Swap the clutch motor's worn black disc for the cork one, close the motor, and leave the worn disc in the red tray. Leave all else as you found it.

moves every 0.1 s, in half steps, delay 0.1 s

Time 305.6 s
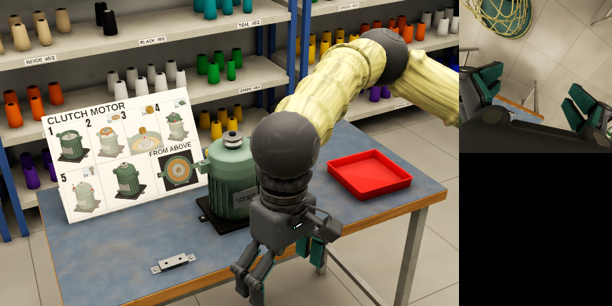C531 R514642390500600500423500436112e572597494

hold
R500496500
R500484500e500484500
R500468500e500468500
R500456500e500456500
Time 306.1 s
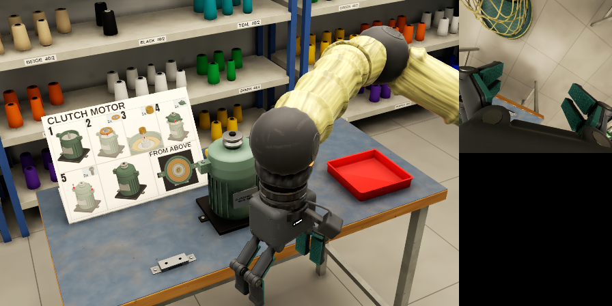C531 R514638390500600500423500436112e572593494

R500448500e501452498
R500448500e501452498
R503454499e500456500
R503456499e500458500
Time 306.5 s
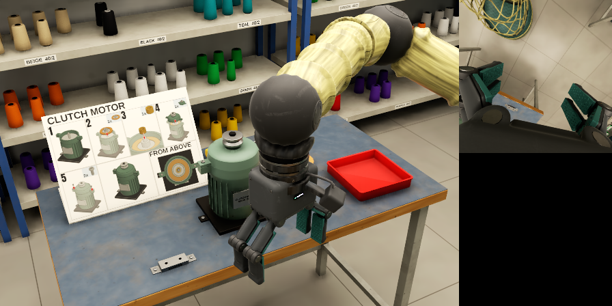C531 R514627390500600500423500436112e572583494

R500460500e500460500
R500462500e500460500
R500460500e500460500
R500460500e500460500
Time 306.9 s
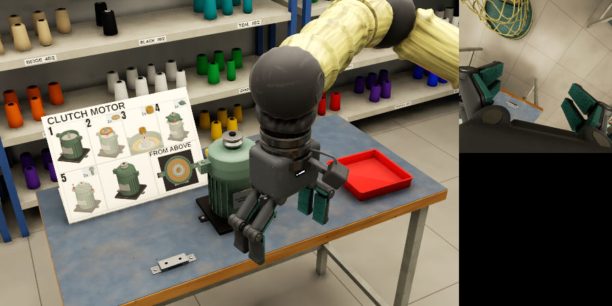C531 R514617390500600500423500436112e572574494

R500470500e499464502
R500484500e497478501
R500496500
hold
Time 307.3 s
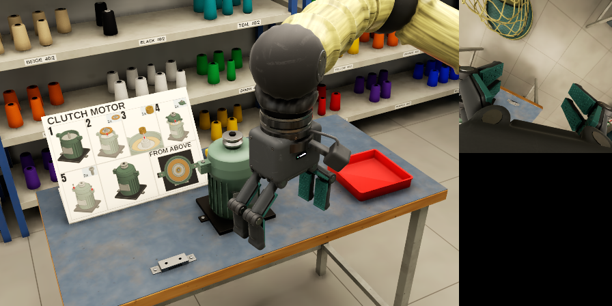C531 R514614390500600500423500436112e572569494

hold
hold
hold
B506500507
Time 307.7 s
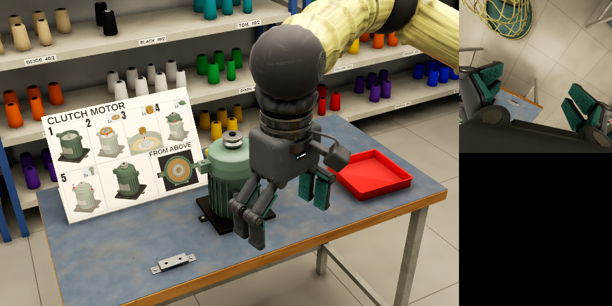C531 R514614390500600500423500436112e572569494

B520500523
B534501539
R492504503 B539502546
B534501540
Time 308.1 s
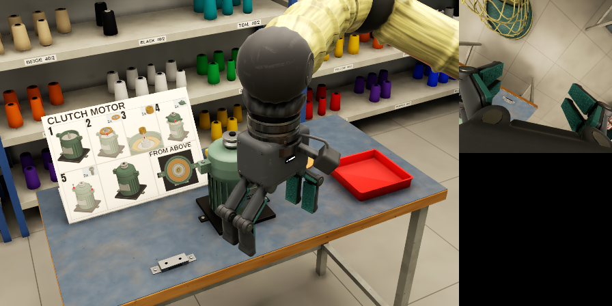C531 R506614386500600500430500429112e554569495

B521501522
R508494497
R506496501
hold
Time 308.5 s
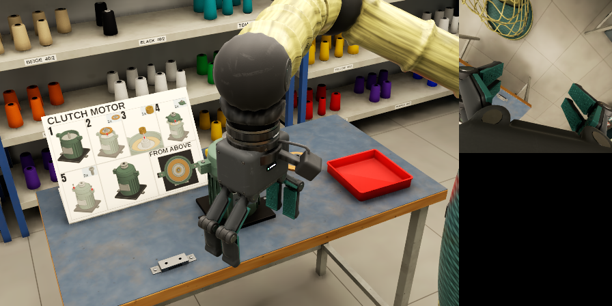C531 R504614384500600500432500426112e546569495

hold
hold
hold
hold
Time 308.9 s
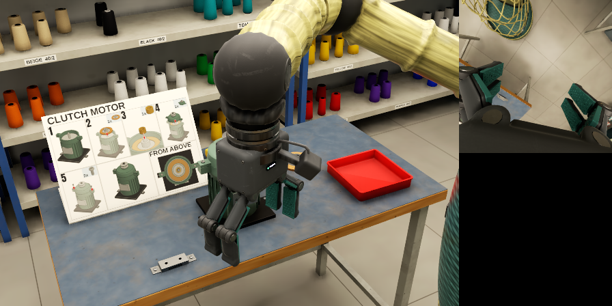C531 R504614384500600500432500426112e546569495

hold
R498500504500500500460
R499504522500504500460
R499510546500510500460
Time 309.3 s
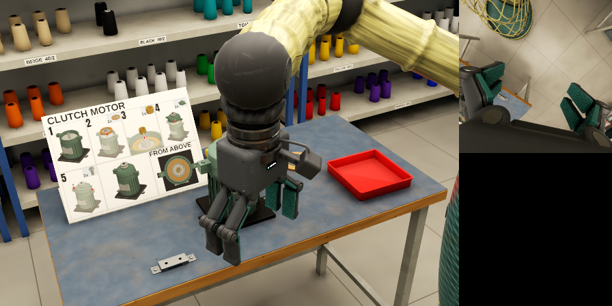C531 R504615386500600500432500427091e547569497

R497514569500514500465
R495516583500516500500
R495518594500518500500
R495522603500520500500
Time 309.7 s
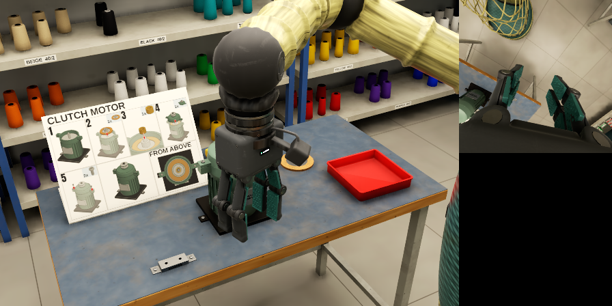C531 R503618403500600500423499436056e552571512

R494522609500522500500
R494522609501522498500
R495522608501522498500
R493522607500522500500
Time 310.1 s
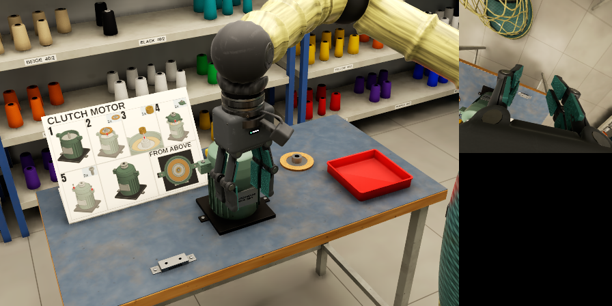C531 R501623427500600499414500449056e561575530

R492522609500522500500
R494522609503522499500
R495524608503522499500e548522564
R494522605500522500500
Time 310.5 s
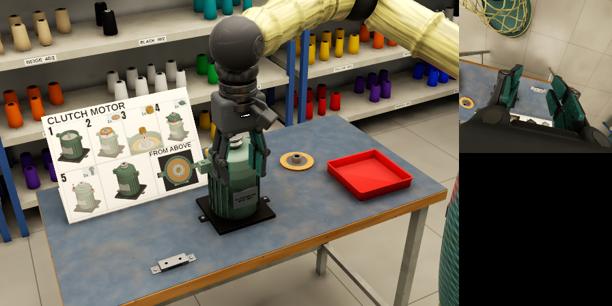C531 R500629453500600500406500466056e572579545

R492522609500522500500
R494522609502522501500
R495522608502522501500
R493522607501522498500
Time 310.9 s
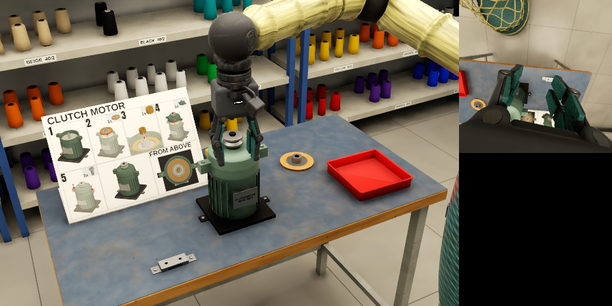C531 R499634474500600500402499481056e584583558

R493522607501522498500
R493524607502520501500e547526541
R495522608502520501500
R495522608500522500500
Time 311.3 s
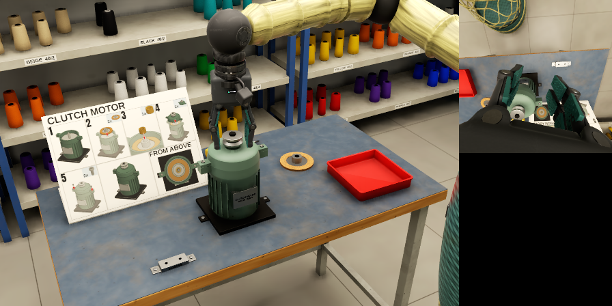C531 R497639498500600500400500496056e594588567

R493522607502522501500
R493524607502522501500
R493522607500522500500
R494524609500522500500
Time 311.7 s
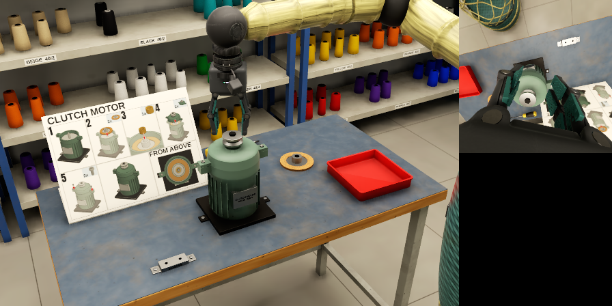C531 R496644521500600499401500513056e604592573

R493522607502522501500e528524520
R493522607502522501500e527520517
R493522607502522501500e522518514
R493522607503522499500
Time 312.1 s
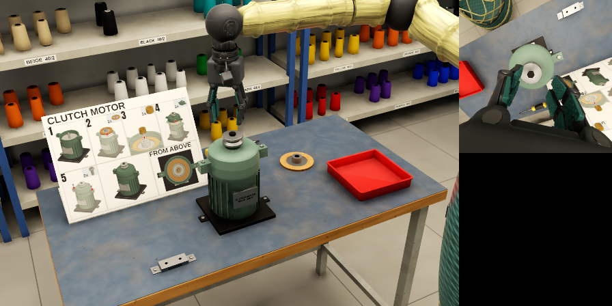C531 R494649545500600499404500530056e610596577

R493524607502520501500
R493522607502520501500
R495522608502522501500
R494522605502522501500
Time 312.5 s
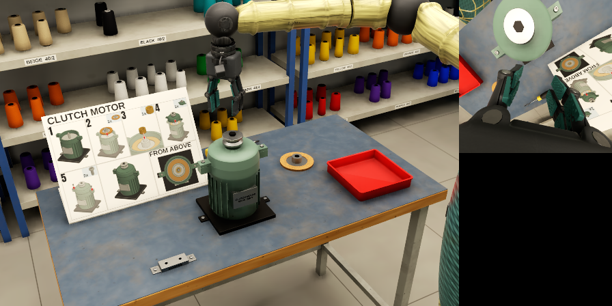C531 R493654569500600499411500545056e612599579

R492524604502522501500
R491522606502522501500
R491522606502522501500
R491522606502522501500
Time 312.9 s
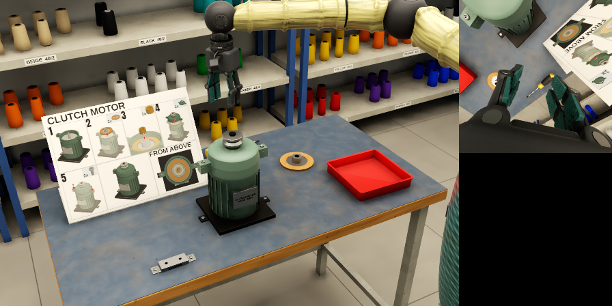C531 R492659593500600499419501559056e611602579

R492528604502522501500
R493538598502522501500
R492560580502524501500
R493582558502526501500e475554493
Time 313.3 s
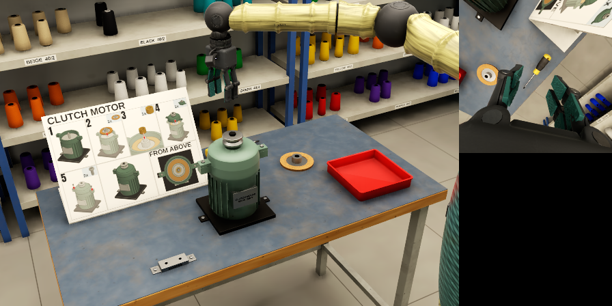C531 R491668614500600499431501572056e604608576

R494600532502526501500e482560496
R498608510502524501500
R496604498502520501500
R497596497502518501500
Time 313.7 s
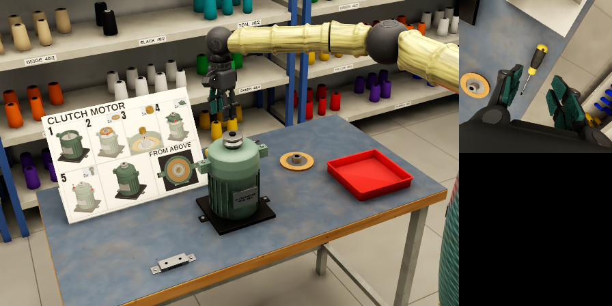C531 R491691619500600499445501583056e601620576

R497574497502514501500
R501548498500510500500
R501520498
hold
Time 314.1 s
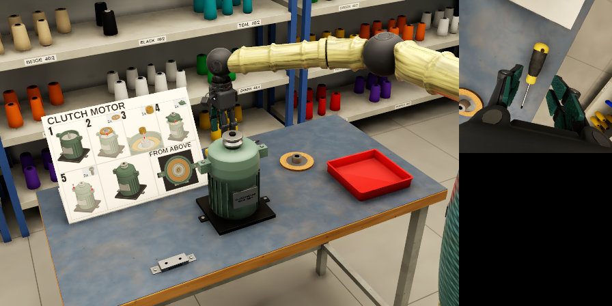C531 R490702618500600499452501587056e600626575

hold
hold
hold
R495512496502502501496
R493526492
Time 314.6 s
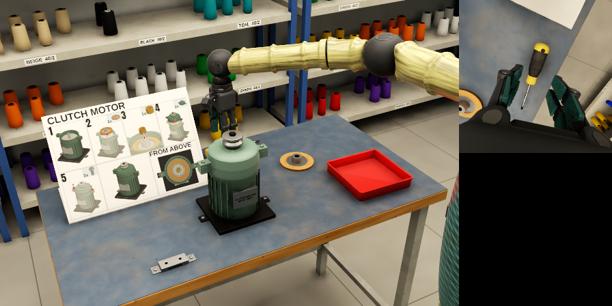C531 R490703618500600500452500588056e600626575

R491540487500502500500
R489546486500504500500
R488544488
R489538491500502500500
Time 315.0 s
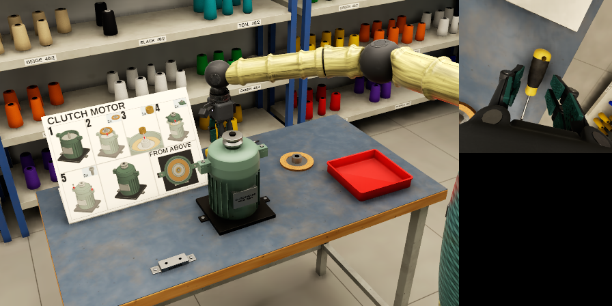C531 R488713616500600500454500589052e597631573

R490530493
R492522494
R495512496
hold
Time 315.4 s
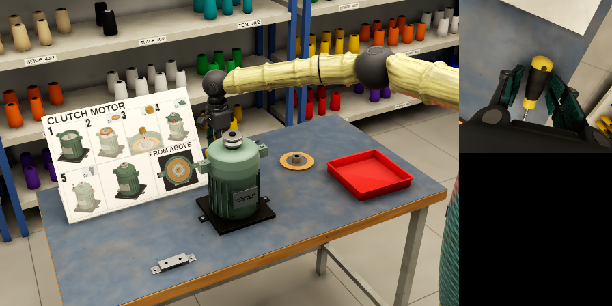C531 R486718615500600500454500589052e595634571

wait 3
R500502500
R500506500
R501510498
R501512498
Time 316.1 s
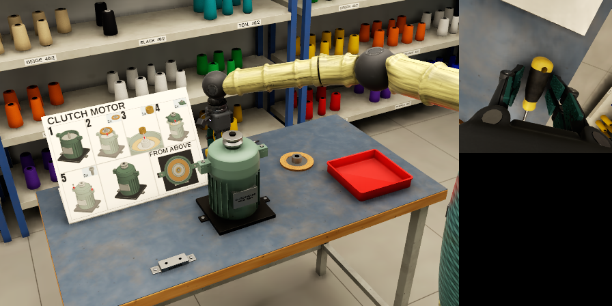C531 R486719615500600500454500589052e595635571

R500500500
hold
hold
hold
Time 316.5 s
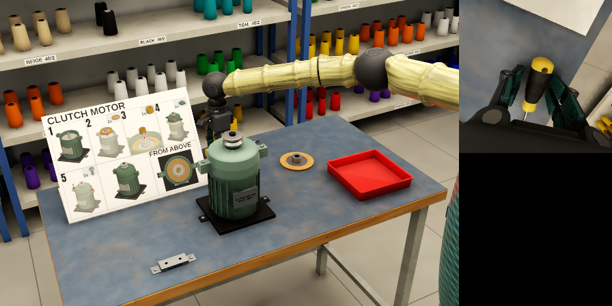C531 R486719615500600500454500589052e595635571

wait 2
R500496500
R500494500500500500490
R498496499500500500460
R499498497500500500460
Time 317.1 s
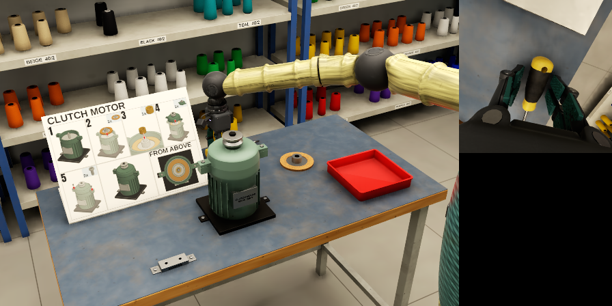C531 R486718615500600500454500589044e595634571

R501500498500500500466
hold
hold
R507482503
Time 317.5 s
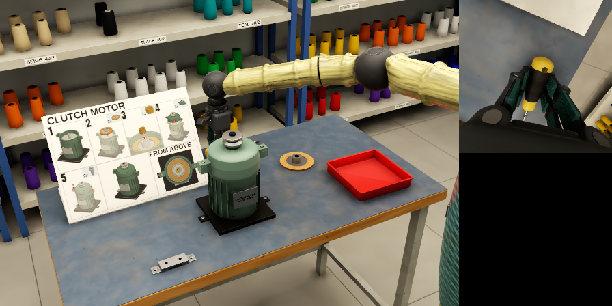C531 R486718615500600500454500589032e595634571

R515464507
R521448512
R522438510
R514422508498500504500
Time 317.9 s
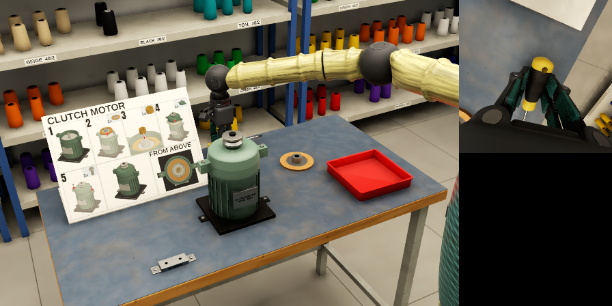C531 R490710617500600500454500589032e601628575

R505408502495500506500
R502396501494500508500
R498392495493500510500
R492392488494502513500
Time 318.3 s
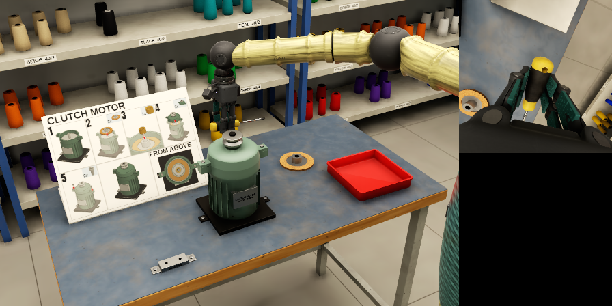C531 R491690617494600497454500589032e607619578

R486396474494502513500
R477410450492500512500
R464426429492500512500
R456446414494502513500
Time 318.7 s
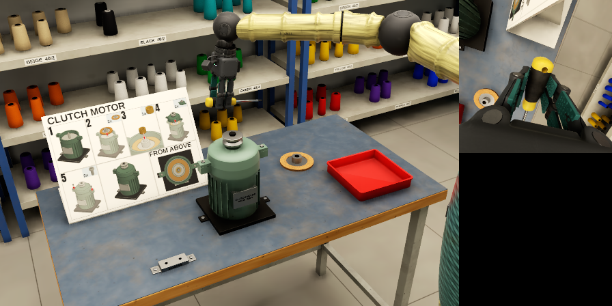C531 R486668607483598492455500589032e611611580

R454456407494502513500e494496499
R453464404492500512500e491498496
R453464404493500510500e484494493
R453464404493500510500e484488491
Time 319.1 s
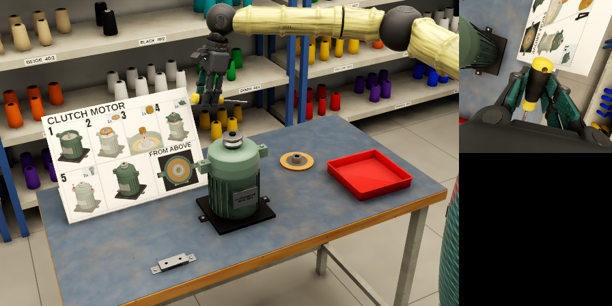C531 R476659587475596488456500590032e609609579

R453462404494500513500e482490492
R455462405494500513500
R454462407494500513500
R453462406493502510500
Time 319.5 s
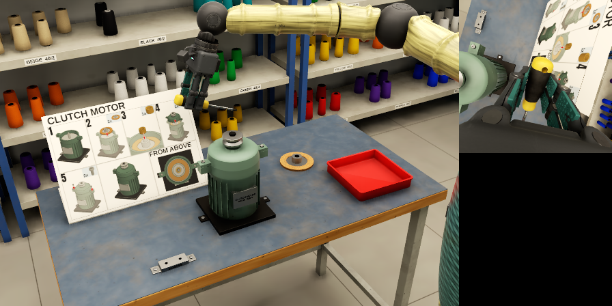C531 R466651566466593484456500590032e605607576

R453462404493502510500
R454462402494500513500
R455464405494500513500
R454462407494500513500
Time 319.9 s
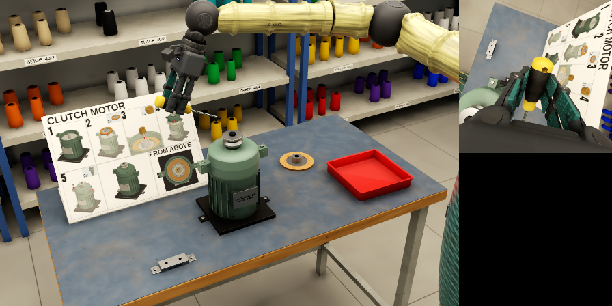C531 R457644548460589481457500590032e598604572

R454462407494500513500e462494478
R455462405495500511500e459494475
R457468406495502511500
R457488410493502515500
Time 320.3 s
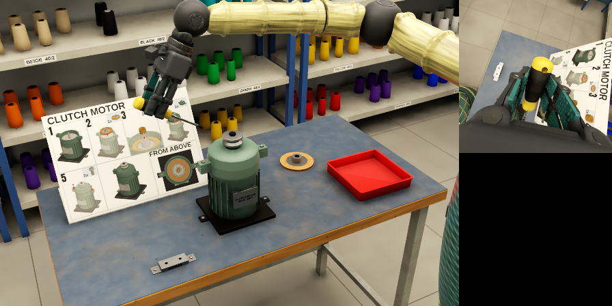C531 R447636528452585478457500590032e589601567

R463518422493500516500
R479556455493500515500
R495578487493500510500
R515574507495500506500
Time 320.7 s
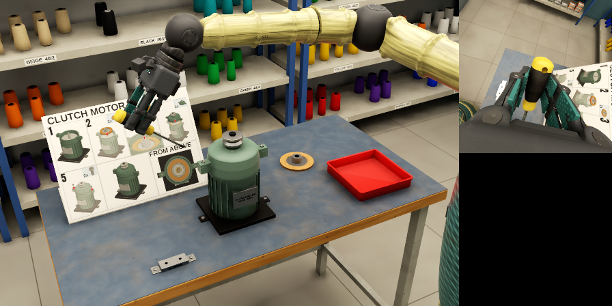C531 R441643514444579474458500591032e587608566

R529554513498500504500
R533534515
R527522512500500500500
R516512507
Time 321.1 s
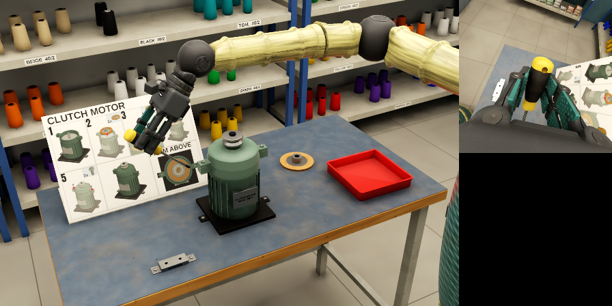C531 R446653517442577473458500591032e593613571

R505504502
hold
hold
R512490503503500493500
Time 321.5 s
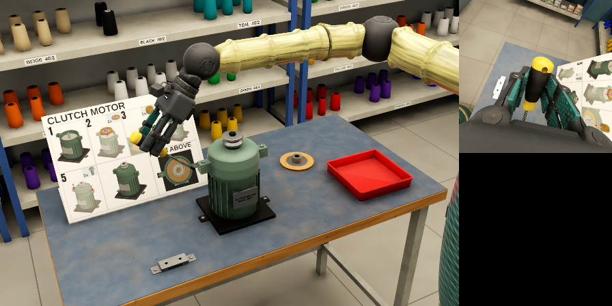C531 R447654517442577473458500591032e594614571

R524482509507500485500
R531474510509500480500
R534476511511500476500
R532476512512500475500
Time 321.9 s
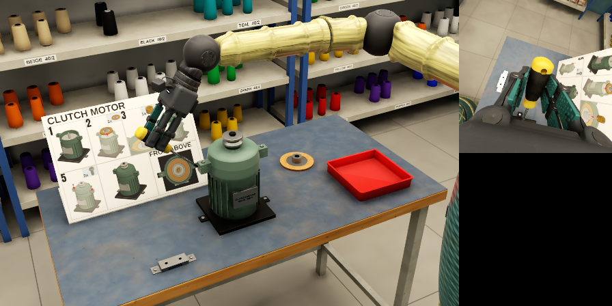C531 R452650519450584477458500591032e594606571

R530478511511500476500
R530478511511500476500
R532482512511500476500e491466487
R531484514511500476500e491470487
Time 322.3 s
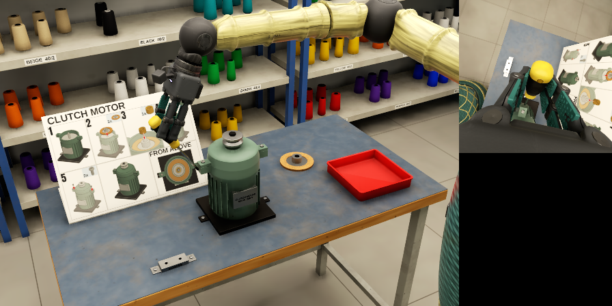C531 R459646522465592484458500591031e593598568

R531486514512500475500e487474485
R531486514512500475500e488468483
R531488514511500476500e490468484
R534492513513500477500
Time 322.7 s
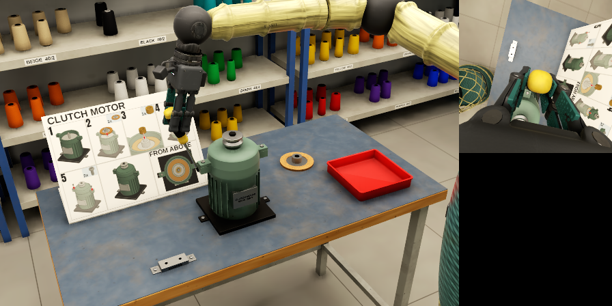C531 R466643525481598491458501591031e591592566

R533494515513500477500
R529494513510500478500
R525492512509500480500
R514480504506500487500
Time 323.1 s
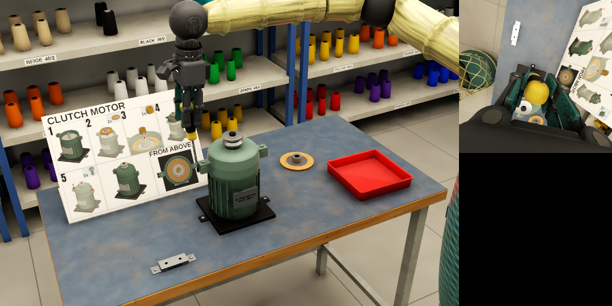C531 R473642528496600498458500591032e589587563

R501464498
R497450497501508498500
R500446500500520500500
R504464502500544500500
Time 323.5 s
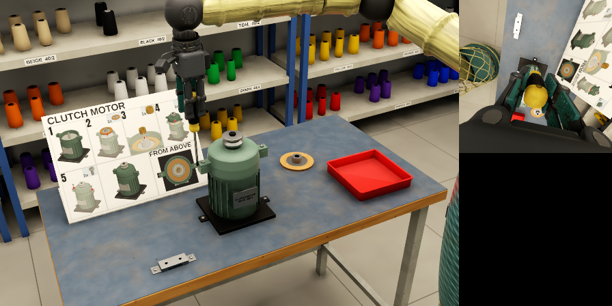C531 R473634528500600500462500593031e588581560

R504488502500568500500
R504500502502586501500e507486499
R505500502500598500500
R505500502500602500500
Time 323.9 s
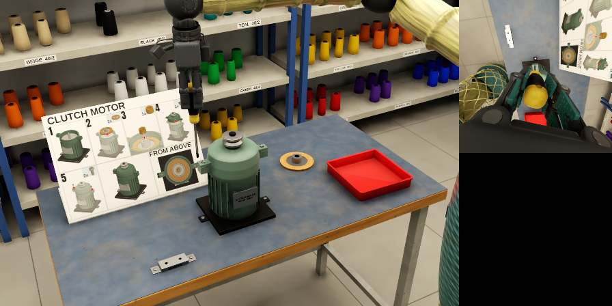C531 R474631529500600500516500599031e590577560

R505500502500602500500
R506500501502602501500
R506500501500602500500
R505498502500602500500
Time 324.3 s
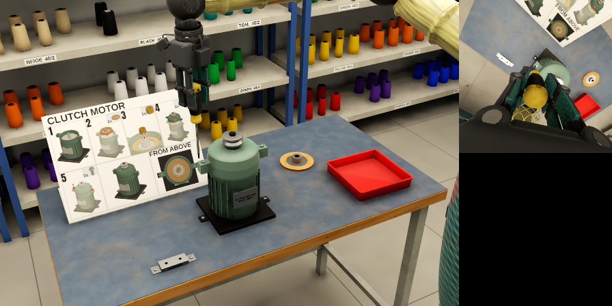C531 R475631529500600500580500560031e592571558

R505500502500602500500e508476493
R505500502502602501500
R505500502500600500500
R504498500500592500500
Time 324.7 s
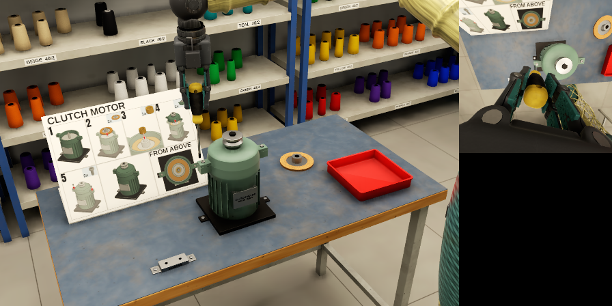C531 R477632530500600500599500488031e593565556

R504500502500578500500
R504500502500558500500
R504500502500538500500
R501500498500518500500
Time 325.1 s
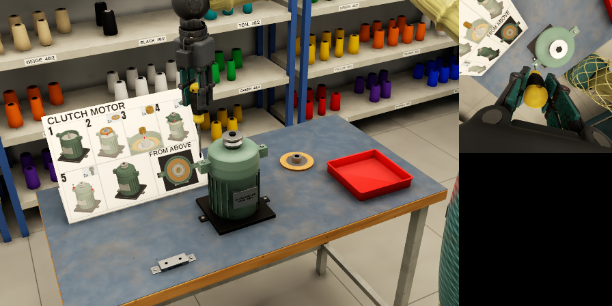C531 R478632530500600500578500438031e594561554

hold
hold
hold
R505504498e504506506
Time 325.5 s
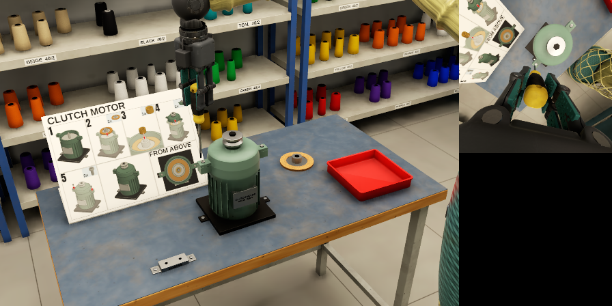C531 R477632530500600500577500436031e594561554

R510508498e505508509
R507512499
R503512499
hold
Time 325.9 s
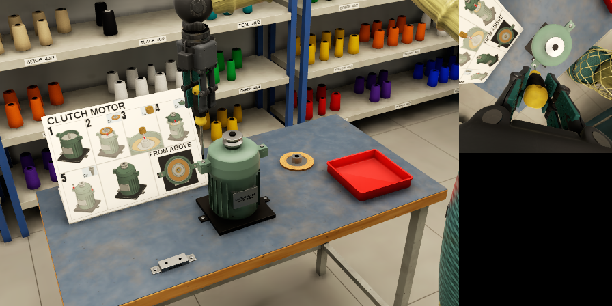C531 R479634530500600500577500436031e595562555

R500502500
hold
hold
R500502500
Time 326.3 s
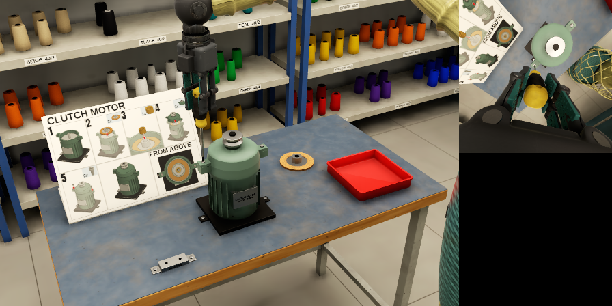C531 R479635530500600500577500436031e595562555

R498504499
R500506500
hold
R500508500
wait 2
